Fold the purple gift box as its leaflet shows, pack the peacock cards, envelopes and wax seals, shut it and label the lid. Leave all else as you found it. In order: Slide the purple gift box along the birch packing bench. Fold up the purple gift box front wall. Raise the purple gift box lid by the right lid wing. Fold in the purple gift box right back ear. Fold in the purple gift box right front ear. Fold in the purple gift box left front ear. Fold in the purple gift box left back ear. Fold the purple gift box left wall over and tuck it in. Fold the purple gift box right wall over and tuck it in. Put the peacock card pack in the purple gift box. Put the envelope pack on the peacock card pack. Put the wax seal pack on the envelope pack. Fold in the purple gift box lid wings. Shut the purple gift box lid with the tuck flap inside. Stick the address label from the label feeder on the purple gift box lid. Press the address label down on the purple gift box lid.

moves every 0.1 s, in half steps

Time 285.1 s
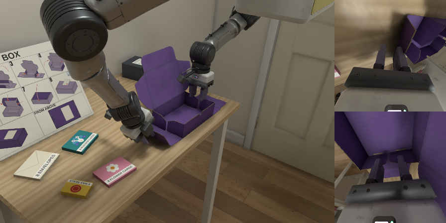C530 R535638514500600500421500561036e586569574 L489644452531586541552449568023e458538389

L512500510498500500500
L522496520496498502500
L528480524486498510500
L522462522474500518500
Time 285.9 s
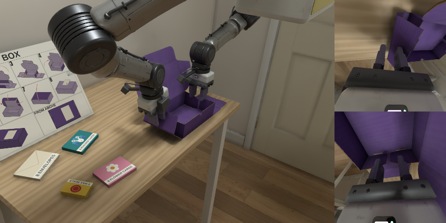C530 R535638514500600500421500561036e586569574 L497632462514597518559477577028e462545389

L526492532500500500500
L528504534510500492522e502514522
L526512534516500486500e504514516
L528514536518500486500e506518512
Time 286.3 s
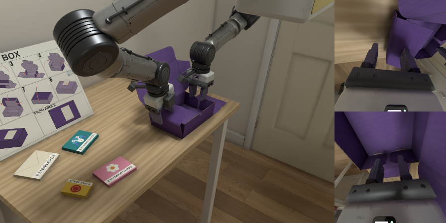C530 R535638514500600500421500561036e586568574 L503633469520595525557468575055e462548394

L526518532518500486500e508520510
L524518530516500488500
L522518526
L522520524500500498500
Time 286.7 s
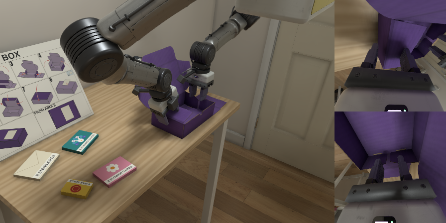C530 R535638514500600500421500561036e586569574 L508637475526591534555458572055e464553397

L518524514486500496500
L512528498472500494494
L506528490462502494500
L506526488456506496485
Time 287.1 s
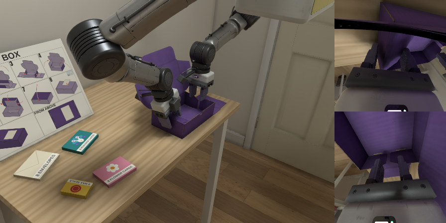C530 R535638514500600500421500561037e586569574 L510643476529595514554472579055e464556406

L504524488456508498500
L502520488458508500477e498502570
L498516488466508506500
L496512492474508510490
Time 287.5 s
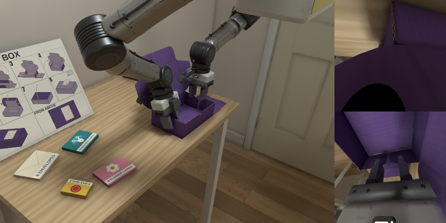C530 R535638514500600500421500561036e586569574 L510646473527595485559495581027e463556420

L496508492486506508490
L494502492496502504487
L496498492
L498494496502500500493
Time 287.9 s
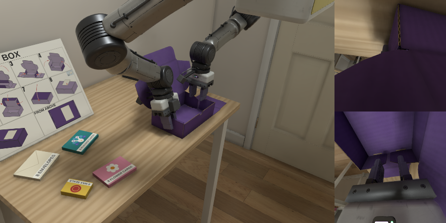C530 R535638514500600500421500561036e586569574 L508647471524595481560500580010e463556422

L496494494500500500493
hold
L500496500
L500496500
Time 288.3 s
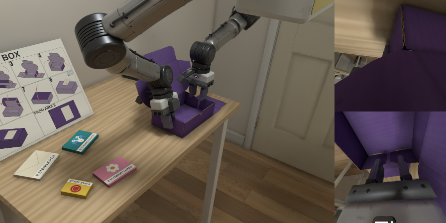C530 R535638514500600500421499561036e586569574 L508646471524595481560501580006e463556422

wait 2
L502498498
L506500498502498498500
L506508496
L504514498
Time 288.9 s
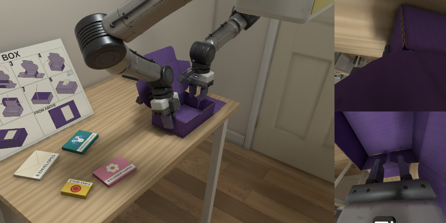C530 R535638514500600500421500561036e586569574 L509646471524595481559501580006e463556422

L502518498
L502520500
L502526500
L502528498
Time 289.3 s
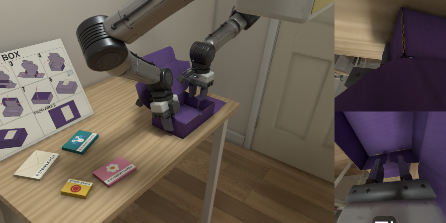C530 R535638514500600500421500561037e586568574 L508649471525595481559500580006e464557422

L502528498
L504528498
L504524498
L506518496
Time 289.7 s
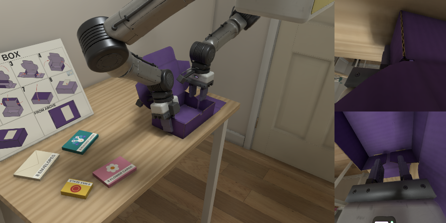C530 R535638514499600500421499561036e586568574 L508649471523596483559500580006e464558422

hold
hold
L506526496
L508532496496498494500
hold
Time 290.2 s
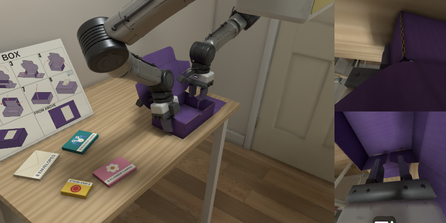C530 R535638514499600500421499561036e586568574 L508650471522596484559500580007e465558421

hold
L508522494
L510516494
L510514494
hold
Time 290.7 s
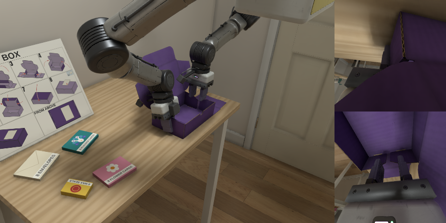C530 R535638514499600500421499561036e586569574 L508650471521596484559500580006e464558421

hold
R516490508500502498488
R528472516500506498500
R532472526498526500500
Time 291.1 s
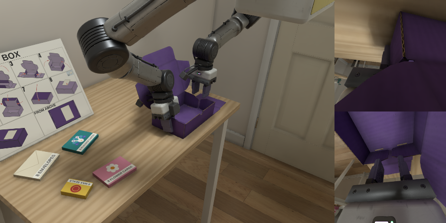C530 R538634516500600500423500564035e588568577 L508650471522596484559500581006e465558421

R530484532498546500500
R532498536500558498500 L508514494
R530504538500564500500
R530506538500566500500
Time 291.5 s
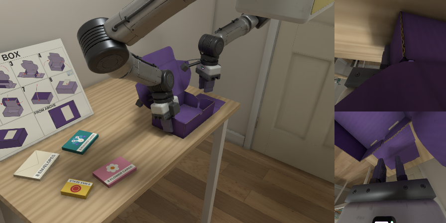C530 R544633524500600499458500591024e600567579 L508650472522596485558500581006e465558421

R530506538500566500500e552498506
R528506536502566500500 L508514492494502492500e502502512
R528506536502566500500
R528512532500562500500
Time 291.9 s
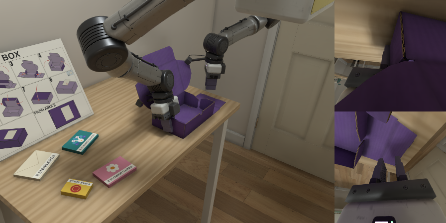C530 R550634532500600500506500600024e611567580 L508650471522596485559500581006e464558422

R526516530500556500500
R522520528502550498500 L508514494
R522524528502544498500
R522528526502542500500 L508514494496502490500
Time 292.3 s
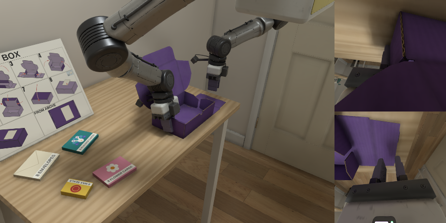C530 R554639538501600501541499591024e620568579 L508650471522596485559500581006e464558422

R522530526502540500500
R524532530502530498500 L508514494496502490500
R528536536502520498500
R530534536502512500500
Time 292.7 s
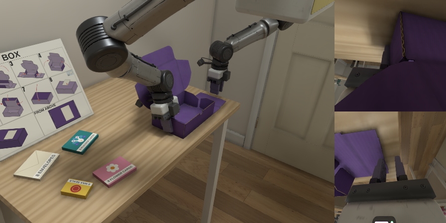C530 R559646544502600502559498581024e625568577 L508650471523596486559498581006e464557421

R526530532
R518520520
hold
hold
hold
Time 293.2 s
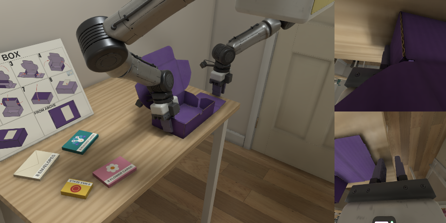C530 R562649548501600502559497580024e628567578 L508650471523596486559498581006e464557421

hold
R496508498500498500500e488502502
R490514494
R488512490
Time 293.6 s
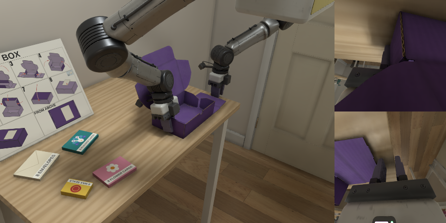C530 R560651547501600502559498581024e626567578 L508650471523596486559498581006e464558421

R492506488
R496500490
R496498490498500502500
R498496492492500506500
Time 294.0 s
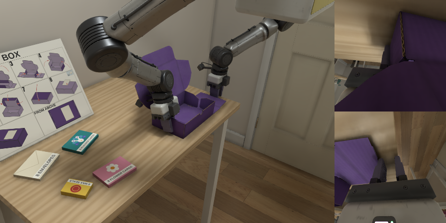C530 R559651545501600502559498581023e625569577 L508650471523596486559498581006e464557421

R498494494484500510500
R496488492476498516500
R494484490472500520500
R492480486468500524500
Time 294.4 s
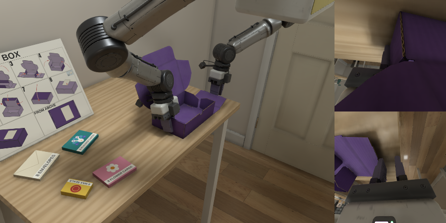C530 R558649544489598485558519579024e629565579 L508650471523596486559498581006e464557421

R490478482466500526500 L508514494494500492500
R486480476468500524500
R482488470470500522500 L508514494492500492500
R480494468476500518500
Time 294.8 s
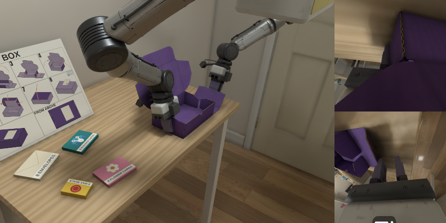C530 R555645539473589463552546572024e633562581 L508650472522596484559500581006e464558422

R482496472484500512500 L508514494494500492500
R482496472
R482494472502498498500
R482478470514498490500
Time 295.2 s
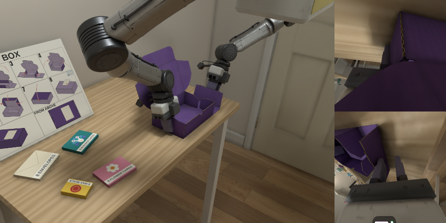C530 R551644533472587461551549571024e631564579 L508650472522596485559500581006e464558422

R484462474524500482500
R484452476530500478500
R480450474530500478514e446522492
R478460470522500484500
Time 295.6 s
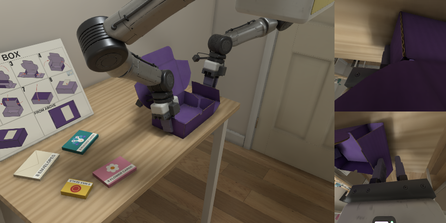C530 R546634528485597479556526579024e624568577 L508650472522596485559499581006e464558422

R476476470512502492528
R476494466500500500500
R476504466490500506527
R476512466484500510500
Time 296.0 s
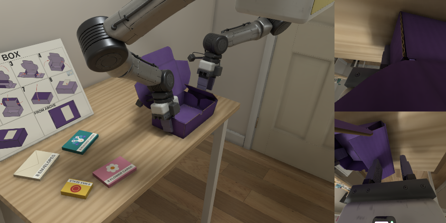C530 R541633521484596477556528578050e617572574 L508650472522596485559500581006e464558422

R476514464482500514500
R478516466484500514500
R480518470486500510500
R482520470490500506500
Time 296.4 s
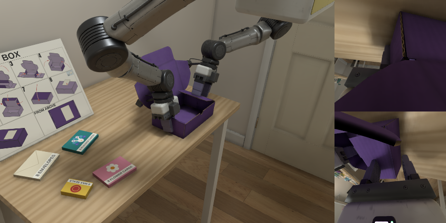C530 R536636513476591466553541574055e617576570 L508650472522596485559500581006e464558422

R484522474496500500500
R494526480500500486500
R506528490504498470494
R512526496506496462500
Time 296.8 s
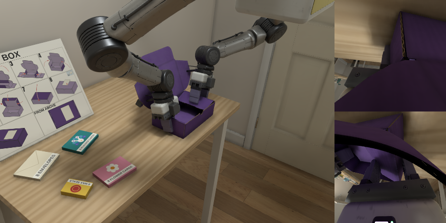C530 R535641510488594467558533575055e611579566 L508650472522596485559500581006e464558422

R514524500508496458485
R514522502510494458500e438504488
R514520502510492460487e438502488
R512518504514492468500
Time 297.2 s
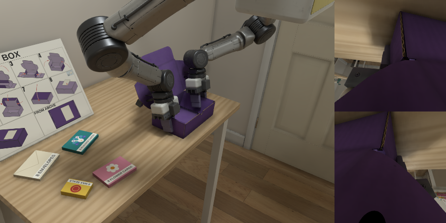C530 R537646511518595474561510579031e599580563 L508650472522596485559500581006e464558422

R508516502518492478489
R508508508
R506502504504498498490
R508498508
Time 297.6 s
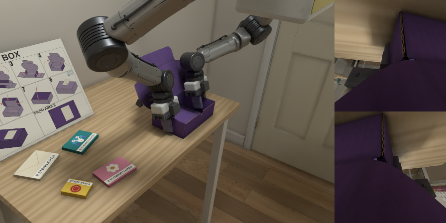C530 R539647512525595482558500581016e594580562 L508650471522596485559500581006e464558422

R508496508500500500491
R508496508500500500493
R504496502
hold
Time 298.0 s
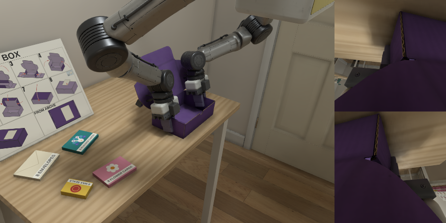C530 R539646513525595482559500581007e595580563 L508650471522596485559499581006e464558422

R502496500
hold
R502498502500500500500
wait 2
R500500502500500500497
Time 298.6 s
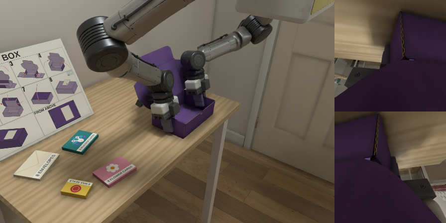C530 R539646513525595482559500581007e595580563 L508650472522596485559499581006e464558422

R498502502
R498508502
R500514502
R500518500
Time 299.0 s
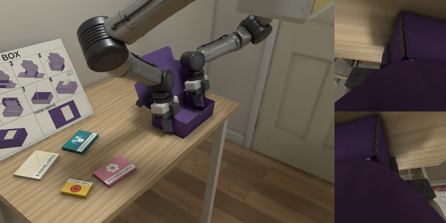C530 R539646513525595482558500581006e594580563 L508650472522596485558499581006e464558422

R500524500
R500530500500502500507
R500536500500502500507
R500540500
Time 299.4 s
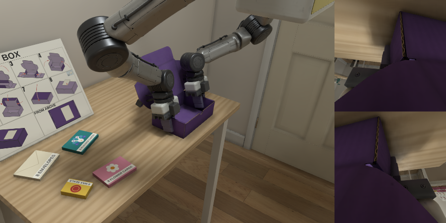C530 R539648513525595483558500581007e594580562 L508650472522596485558500581006e464557422

R502540498
R502536498498502500507
R504532496
hold
